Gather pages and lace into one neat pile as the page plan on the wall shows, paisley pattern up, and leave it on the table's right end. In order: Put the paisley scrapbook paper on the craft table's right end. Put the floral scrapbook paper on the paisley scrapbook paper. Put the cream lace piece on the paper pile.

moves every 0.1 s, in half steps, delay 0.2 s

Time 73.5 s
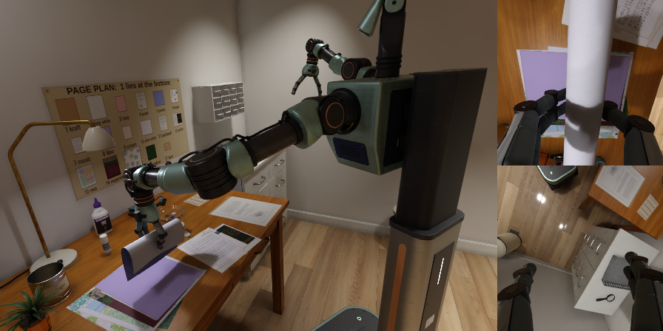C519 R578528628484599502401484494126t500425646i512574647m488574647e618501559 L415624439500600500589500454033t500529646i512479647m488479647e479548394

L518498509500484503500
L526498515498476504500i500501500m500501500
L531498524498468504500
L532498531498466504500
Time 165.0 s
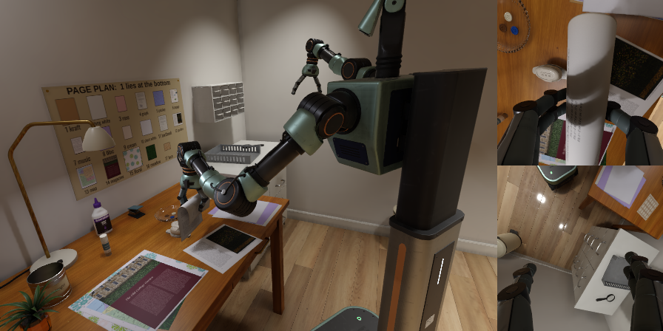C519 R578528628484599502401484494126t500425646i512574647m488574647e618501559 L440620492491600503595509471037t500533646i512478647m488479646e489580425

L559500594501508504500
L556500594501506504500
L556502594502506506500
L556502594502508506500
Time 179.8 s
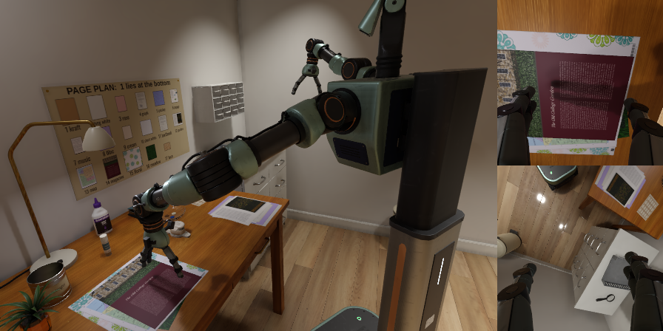C519 R578528628484599502401484494126t500425646i512574647m488574647e618501559 L422643427500600500589500455126t500575645i512426647m488426647e482547389

L501542483
L503526492
L503510497
hold
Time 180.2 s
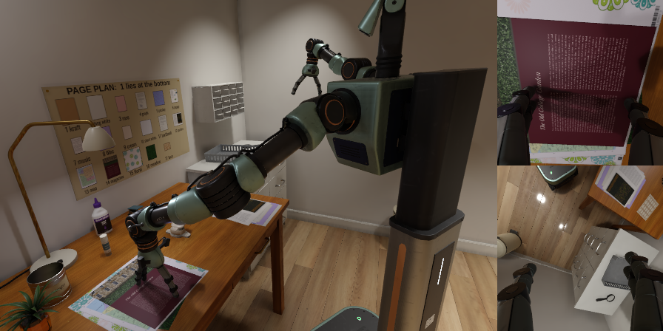C519 R578528628484599502401484494126t500425646i512574647m488574647e618501559 L420652421500600500589500455126t500575645i512426647m488426647e486559390

L503500497
Lt500500501
Lt500495501i500504500m500505500
L503500497t500487501i500512500m500512500
L503502497t500488500i500512500
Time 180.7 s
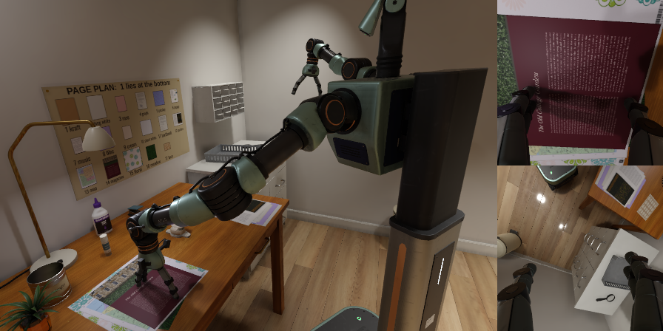C519 R578528628484599502401484494126t500425646i512574647m488574647e618501559 L420653421500600500589500455126t500575645i512426647m488426647e486560391

L504502499501500502500t500489500i500512500m500512500
Lt500491500i500512500m500512500
Lt500491500i500513500m500512500
L502502499t500491500i500513500m500513500
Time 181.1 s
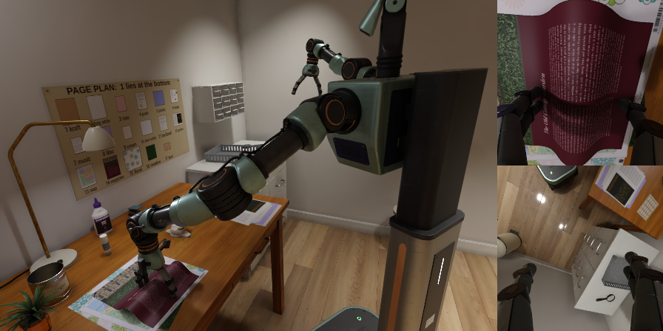C519 R578528628484599502401484494126t500425646i512574647m488574647e618501559 L420653420499600500589501455110t500565645i512438646m488438646e486560391

L502500499t500491501i500513501m500513501
L504500499t500491501i500514501m500513501
L504498499t500491500i500513500m500513500
L506494498t500491500i500512500m500512500
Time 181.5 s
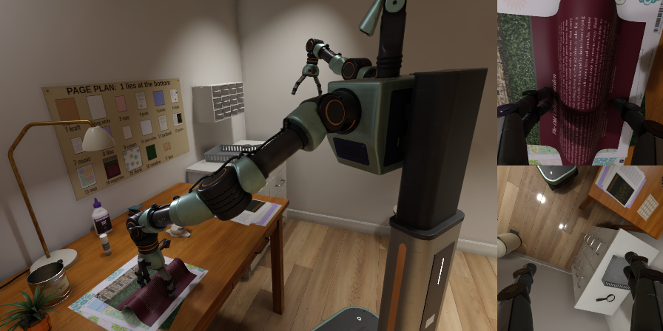C519 R578528628484599502401484494126t500425646i512574647m488574647e618501559 L420653421499600500589501455089t500557645i512451646m488451647e486560391

L504488499t500491500i500512500m500512500
L503480500t500491500i500511500m500512500
L503474500t500491500i500505500m500505500
L501468502t500491500i500505500m500505500
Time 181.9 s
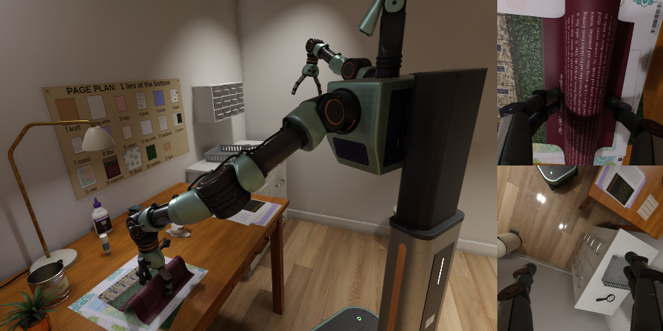C519 R578528627484599502401484494126t500425646i512574647m488574647e618501559 L420652421499600500589501455065t500547645i512465647m488464647e486558390

L497458508t500488500
L487446516t500499500
L478428527t500498500i500504500m500505500
L472412535t500499499i500505499m500505499
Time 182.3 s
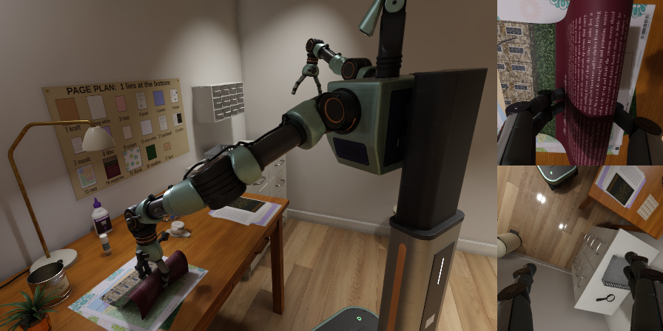C519 R578528628484599502401484494126t500425646i512574647m488574647e618501559 L419645422499600500589501455048t500535645i512470647m488470647e484552389

L470402539
L471402540t500497500m500503500
L475408535i500502500m500502500
L478416529i500502500m500502500
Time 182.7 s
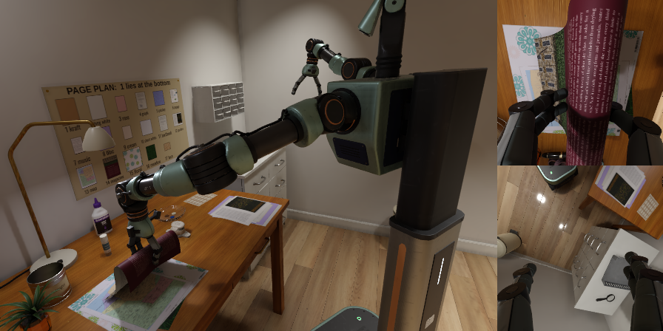C519 R578528628484599502401484494126t500425646i512574647m488574647e618501559 L413628429499600500589501455042t500534645i512475646m488475646e480544391

L484430524t500498500i500502500m500502500
L488444520i500502500
L493462514t500499500
L498474507m500501500
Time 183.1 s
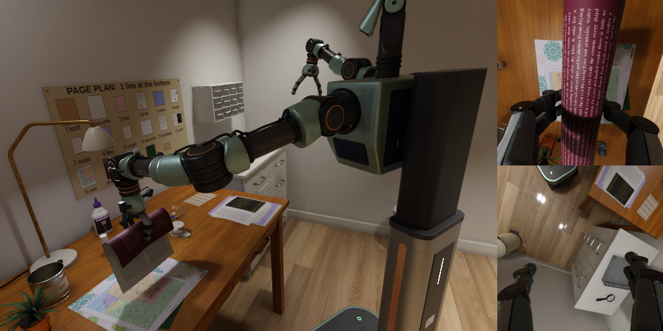C519 R578528628484599502401484494126t500425646i512574647m488574647e618501559 L408612436499600500589501455038t500532645i512477646m488477646e478545396

L501486502
hold
hold
hold
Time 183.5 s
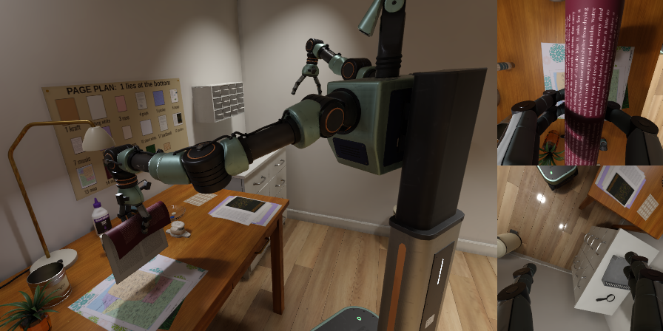C519 R578528628484599502401484494126t500425646i512574647m488574647e618501559 L406607437499600500589501455037t500532645i512478646m488478646e477546398

hold
Lt500501500
L507498499
hold
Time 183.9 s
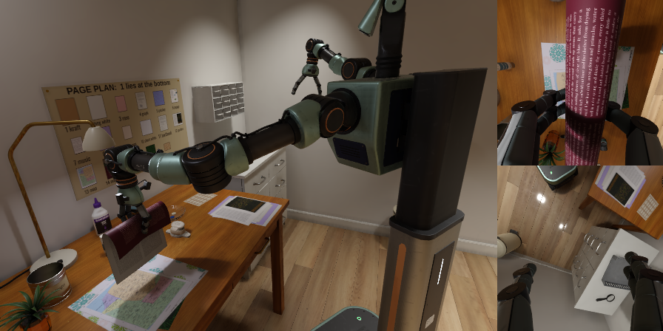C519 R578528628484599502401484494126t500425646i512574647m488574647e618501559 L406608437499600500589501455037t500532645i512478646m488478646e477546398

L506496498
hold
hold
hold
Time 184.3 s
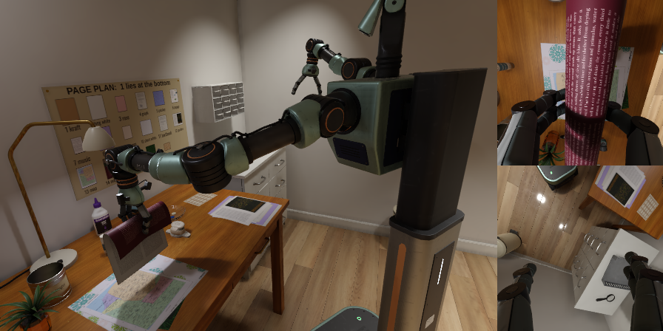C519 R578528628484599502401484494126t500425646i512574647m488574647e618501559 L407608437499600500589501455037t500532645i512478646m488478646e477546398

hold
L515498511
L525498526501500502500
L540500550502500506500
L551502569504500507500
L563504580505500509500
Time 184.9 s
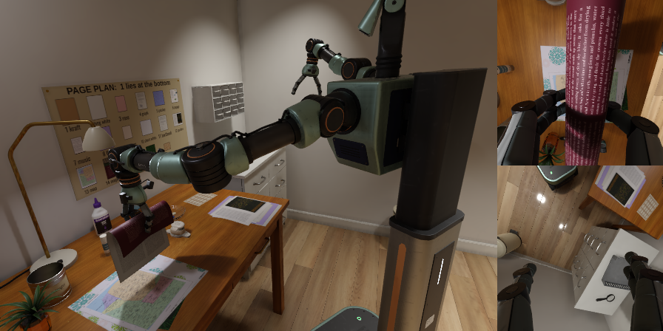C519 R578528628484599502401484494126t500425646i512574647m488574647e618501559 L409608440499600500589501455037t500533645i512478646m488478646e477546397

L568504586505500509500
L571504587505500509500
L571504589506500508500
L570504588506500508500
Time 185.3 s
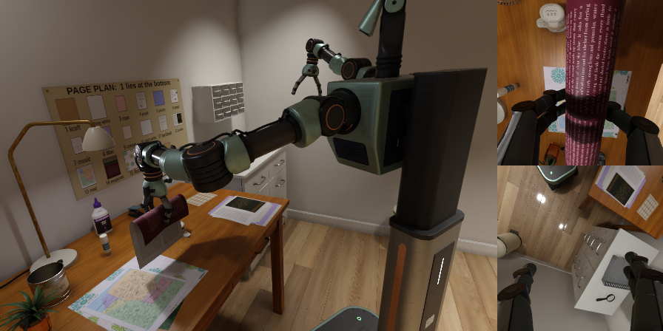C519 R578528628484599502401484494126t500425646i512574647m488574647e618501559 L420609456493600502589508455037t500533645i512478646m488478646e478546395

L570506588505500509500
L573512577504500507500
L577524563
L580546526500500497500
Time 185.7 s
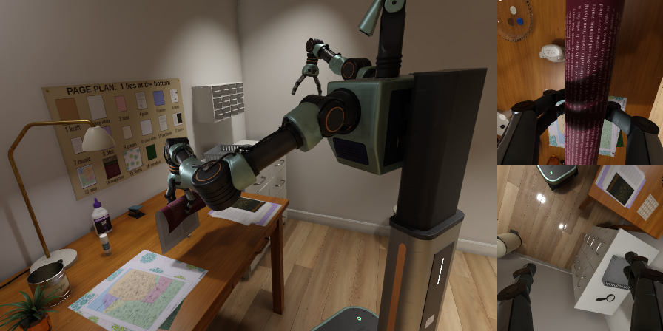C519 R578528628484599502401484494126t500425646i512574647m488574647e618501559 L433611475487599506588515456037t500533645i512478646m488478646e481562402

L577566489496500493500
L575576465495500488500
L573578462494500487500
L565578466495500488500
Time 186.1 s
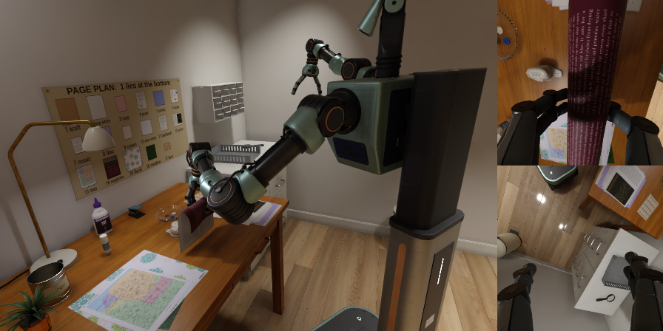C519 R578528628484599502401484494126t500425646i512574647m488574647e618501559 L449620482487599506588514456037t500533645i512478646m488478646e488574406

L558576472494500490500
L546564477495500491500
L537552482496500493500
L525536486498500494500
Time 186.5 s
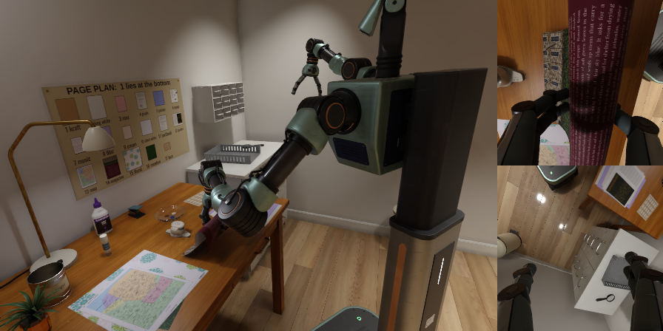C519 R578528628484599502401484494126t500425646i512574647m488574647e618501559 L462636475495600502589505455037t500533645i512478646m488478646e496579400

L516524491
L509510495499500498500
hold
hold
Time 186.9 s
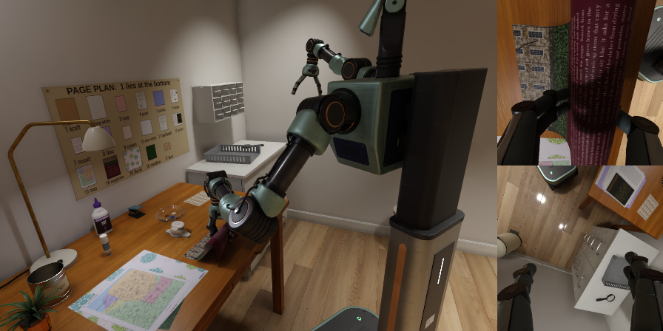C519 R578528628484599502401484494126t500425646i512574647m488574647e618501559 L468645472499600500589501455037t500533645i512478646m488478646e501584399

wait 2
L499498498
hold
L499496498
hold
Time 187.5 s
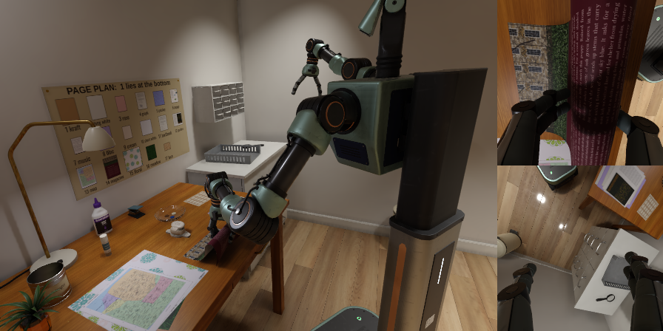C519 R578528628484599502401484494126t500425646i512574647m488574647e618501559 L468645472500600500589500455037t500533645i512478646m488478646e501584399

hold
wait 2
Lt500503502i500496502m500496502
L502496499t500517504i500479505m500479504
L502494499t500531503i500461503m500463503
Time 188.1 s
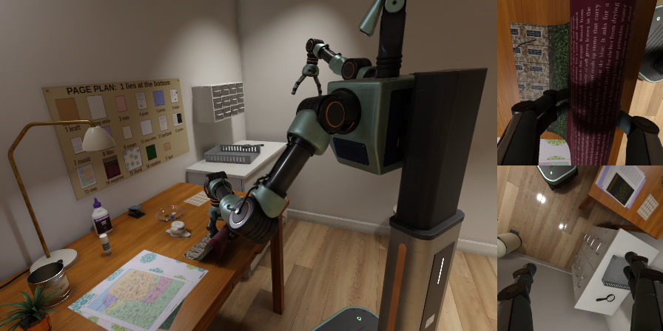C519 R578528628484599502401484494126t500425646i512574647m488574647e618501559 L468645472500600500589500455038t500533645i512478646m488478646e501584399

L502492499t500536499i500458499m500459499
L502484499t500525497i500469496m500470497
L500476494t500515496i500483496m500481496
L486472480
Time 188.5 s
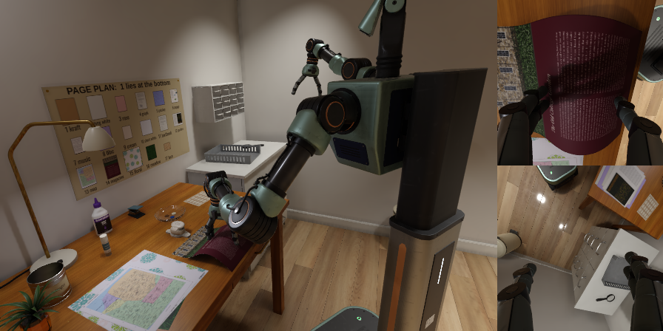C519 R578528628484599502401484494126t500425646i512574647m488574647e618501559 L468644472500600500589500455111t500567648i512438650m488439650e500583399

L468476462500498500500t500503499
L445480442500496500500t500500499
L428484428500496500500t500499500
L417490424502496499500
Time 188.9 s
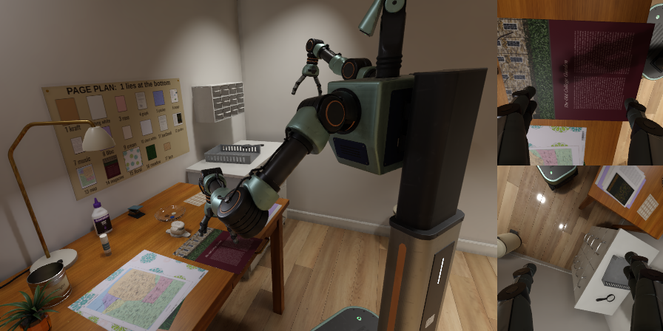C519 R578528628484599502401484494126t500425646i512574647m488574647e618501559 L463640467500600500590500456126t500576645i512427647m488426647e495576395

L408494423502494499500
L405498426500494500500
L405500426
L409502417501496502500
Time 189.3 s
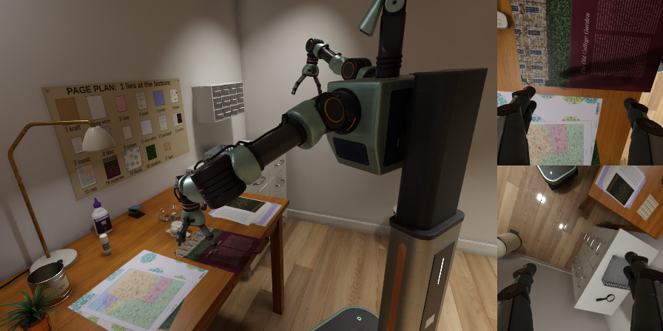C519 R578528628484599502401484494126t500425646i512574647m488574647e618501559 L445638452500600500591500459126t500575645i512427647m488426647e484551388

L415502409501494502500
L424502399
L437506398498496501500
L452522404498496501500
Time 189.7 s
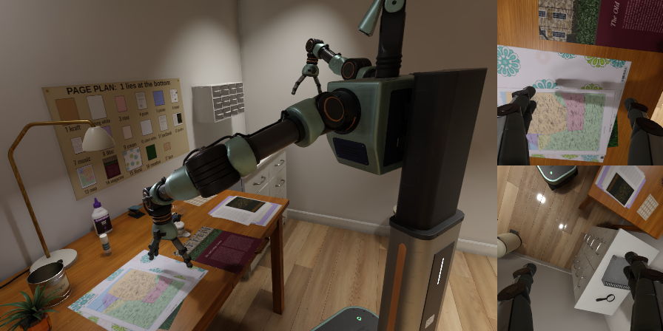C519 R578528628484599502401484494126t500425646i512574647m488574647e618501559 L426639435500600501593500463126t500575645i512427647m488426647e481545389

L467542418
L485552442498498501500
L494552465
L501540483
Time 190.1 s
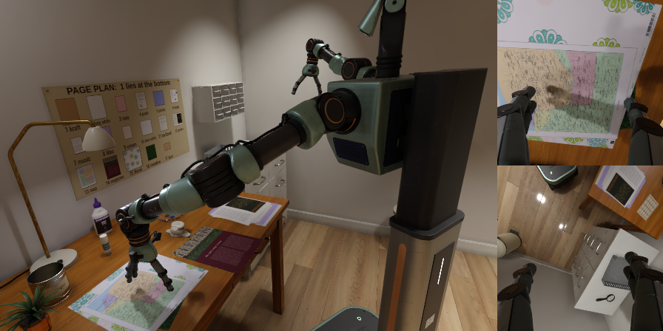C519 R578528628484599502401484494126t500425646i512574647m488574647e618501559 L416646416500600501593500465126t500575645i512427647m488426647e483551389

L502526493
L502510496
hold
L504502499500500500500i500499500
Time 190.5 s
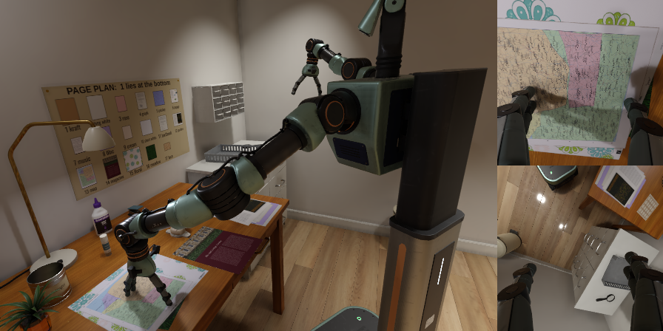C519 R578528628484599502401484494126t500425646i512574647m488574647e618501559 L415653413500600500594500465126t500575645i512427647m488426647e485561393

hold
Lt500495500i500504500m500504500
L503502497t500487500i500512500m500512500
L503500497m500512500
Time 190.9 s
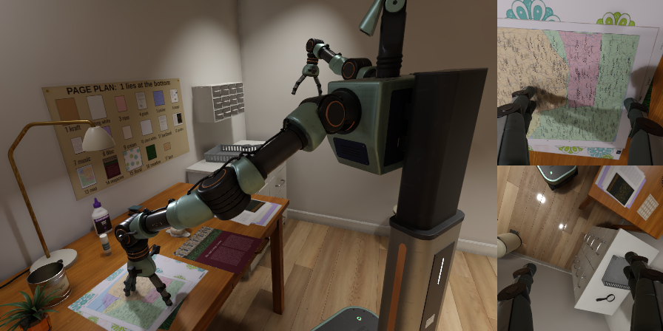C519 R578528628484599502401484494126t500425646i512574647m488574647e618501559 L416653413500600500594500465126t500575645i512427647m488426647e485561393

Lt500487501i500513500m500513500
L503500500t500491500i500513500m500512500
Lt500492500i500513500m500513500
Lt500493500i500513500m500513500
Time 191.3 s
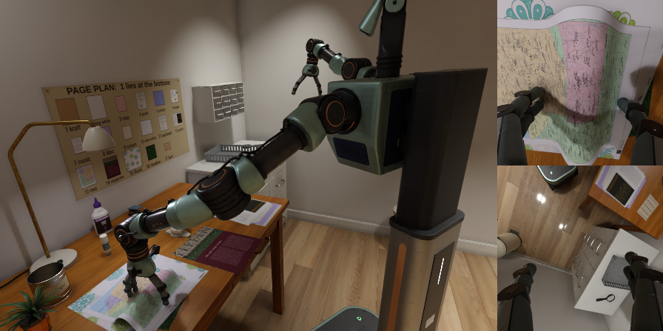C519 R578528628484599502401484494126t500425646i512574647m488574647e618501559 L415653413500600500594500465108t500564645i512439646m488439646e485561393

L504500499t500493501i500514501m500513501
Lt500492501i500514501m500513501
L506496500t500491501i500513501m500513501
L507494499t500491500i500512500m500512500
